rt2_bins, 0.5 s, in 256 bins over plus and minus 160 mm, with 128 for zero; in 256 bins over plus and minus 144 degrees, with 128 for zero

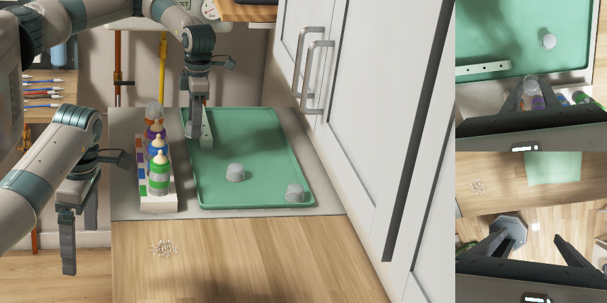R 375 -281 183, 0 0 -100, 0 -100 0, 128. L 497 350 115, 1 0 -100, 29 -96 0, 45. Base. Camera 716 -1343 1052, -6 86 -51, 99 12 8

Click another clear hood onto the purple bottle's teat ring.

0 128 128 128 128 128 128 0 70 103 160 128 128 128 175 128 128 128
